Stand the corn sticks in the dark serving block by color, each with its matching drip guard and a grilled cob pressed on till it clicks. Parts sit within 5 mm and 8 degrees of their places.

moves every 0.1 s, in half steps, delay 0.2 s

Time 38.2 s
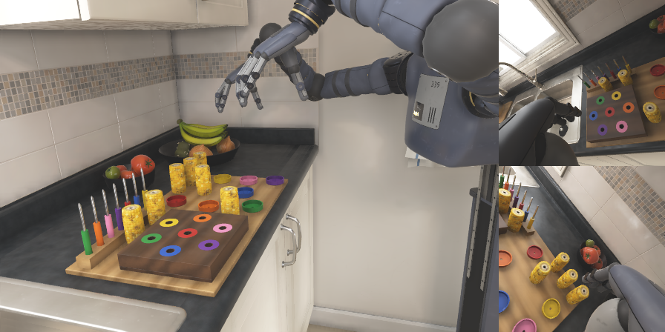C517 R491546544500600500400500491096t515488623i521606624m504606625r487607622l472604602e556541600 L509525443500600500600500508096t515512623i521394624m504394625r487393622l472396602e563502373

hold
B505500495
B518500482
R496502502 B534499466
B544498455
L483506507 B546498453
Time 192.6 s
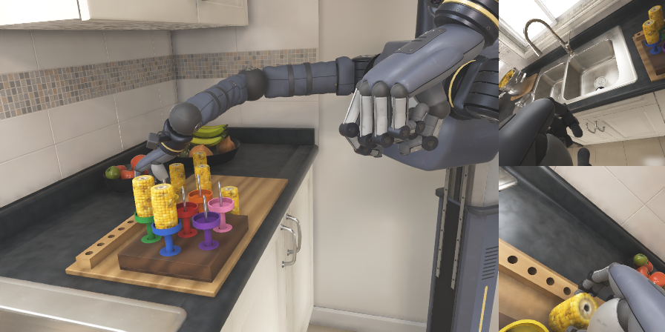C517 R437585475500600500408500540036t515521624i524572625m506572625r490540562l479539557e500527536 L534530351500600500600500508006t517468606i518437608m507457574r490460566l478461560e626524345

R500404500t503524494i499487497m499490497r500500497l500500498
R502400500t503527492i499485496m499488496l500500498
R504398494r500501497l500500498
R511404485m500489496l500501498
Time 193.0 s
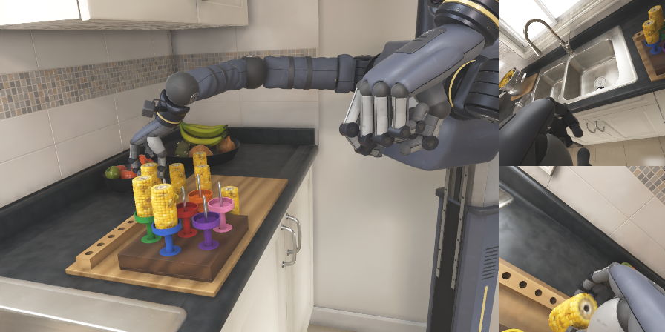C517 R437568475500600500408500540035t515521624i524571625m506571625r490540559l479539554e500520536 L535530351500600500600500508006t517468606i518437608m507457574r490460566l478461560e626524345

R531426462
R550452439
R559478424r500501499l500501499
R561492420
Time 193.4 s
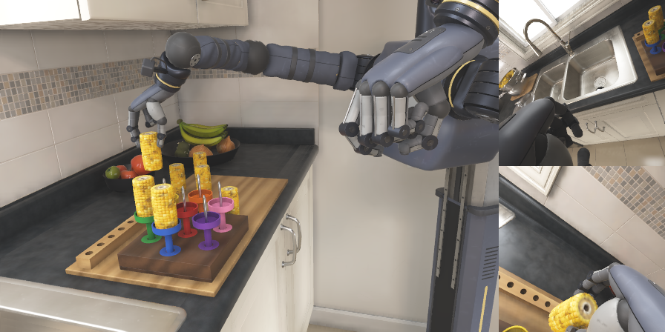C517 R443548467500600500408501540035t515521624i524571625m506571625r490541557l478540552e502509530 L535530351500600500600500508006t517468606i518437608m507457574r490460566l478461560e626524345

R563498420
R563498420r499502499l500501499
R563498420
R561498422e519506429
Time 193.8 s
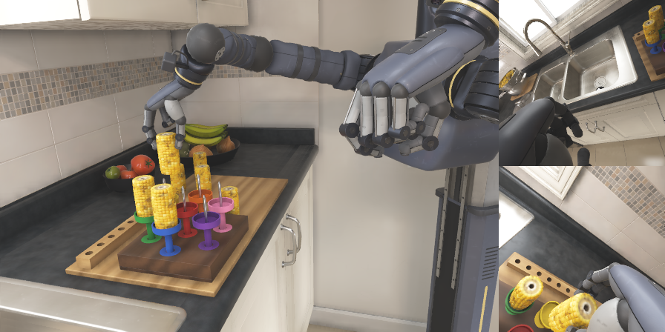C517 R457548449500600500408500540035t515521624i524571625m506571625r490542556l478541551e504507517 L535530351500600500600500508006t517468606i518437608m507457574r490460566l478461560e626524345

R559498426e523506431
R553500433e528488440
R539498451e527478456
R526496468
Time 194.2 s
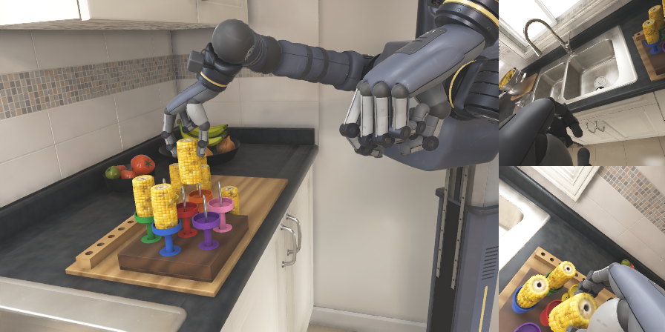C517 R470547433500600500408500540035t515521624i524571625m506571625r490543555l478542550e509507502 L535531351500600500600500508006t517468606i518437608m507457574r490460566l478461560e626524345

R513498485
R504500498500500500500
hold
R498500502
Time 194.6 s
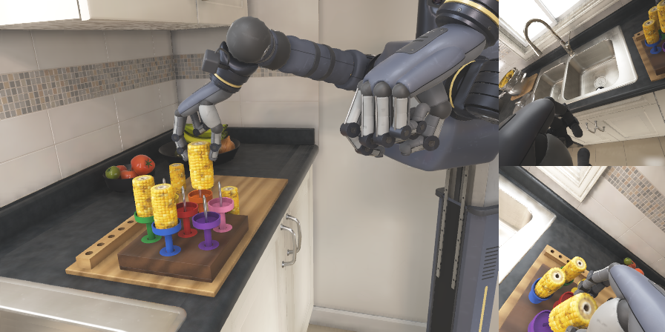C517 R474547428500600500408500540035t515521624i524571625m506571625r490543555l478542550e512505498 L535530351500600500600500508006t517468606i518437608m507457574r490460566l478461560e626524345

hold
hold
R502510500
R502520500
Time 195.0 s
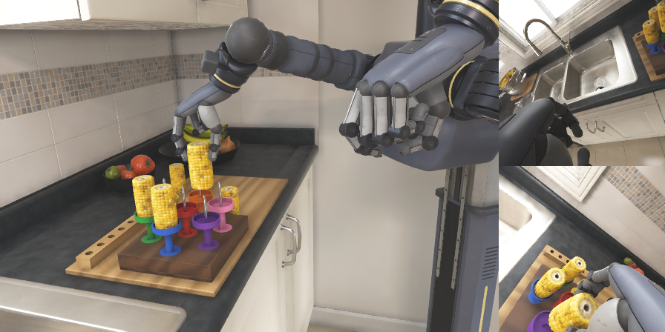C517 R473547428500600500408500540035t515521624i524571625m506571625r490543555l478542550e512505498 L535530351500600500600500508006t517468606i518437608m507457574r490460566l478461560e626524345

R500524502
R500528502
R500538500
R500546502
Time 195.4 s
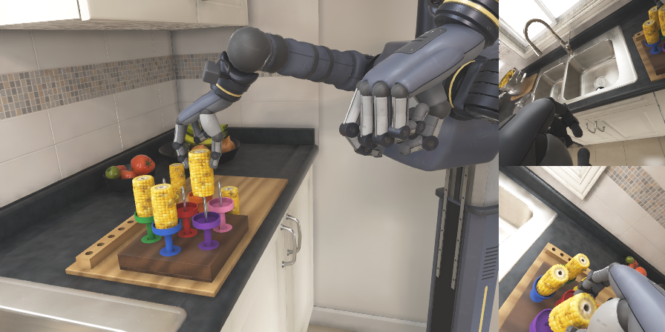C517 R473552428500600500408500540035t515521624i524571625m506571625r490543555l478542550e511507498 L535530351500600500600500508006t517468606i518437608m507457574r490460566l478461560e626524345

R502552502
R502554502
R500544502
R500532500
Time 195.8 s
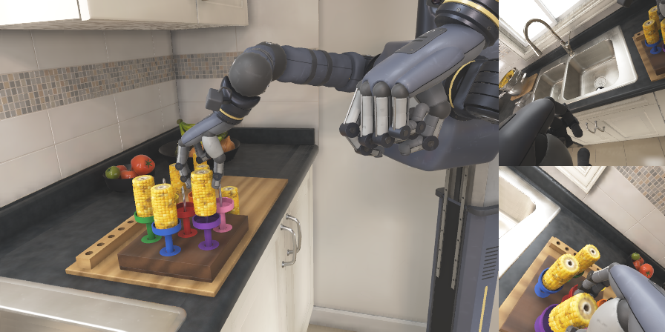C517 R474563428500600500408500540035t515521624i524571625m506571625r490543555l478542550e510512498 L535530351500600500600500508006t517468606i518437608m507457574r490460566l478461560e626524345

R502528500
R502536500
R498536500
hold
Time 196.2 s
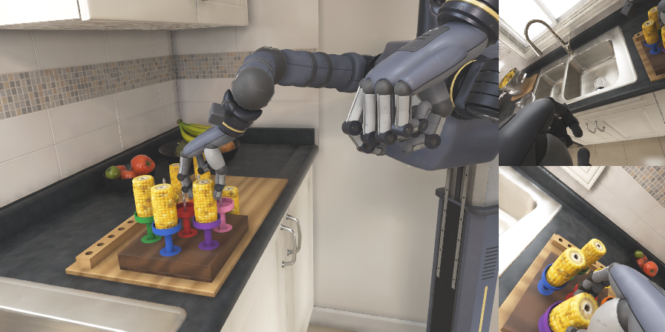C517 R474567429499600499408499540034t515521624i524571625m506570624r490543555l478542550e509515499 L536530351500600500600501508006t517468606i518437608m507457574r490460566l478461560e626524345

hold
R498530500
R498516500
R498502500
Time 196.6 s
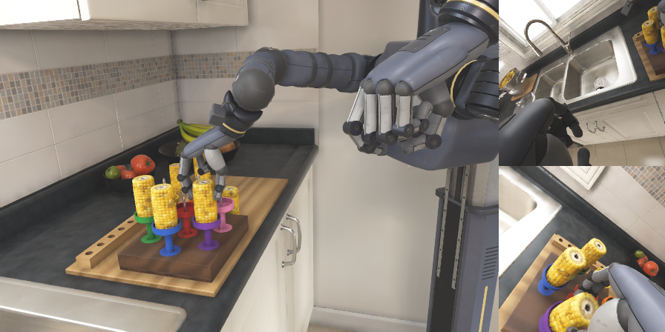C517 R474567429499600499408499540034t515521624i524570625m506570623r490543555l478542550e509515499 L536530351500600500600500508006t517468606i518437608m507457574r490460566l478461560e626524345

R498488500
R500476500
R502476502
hold
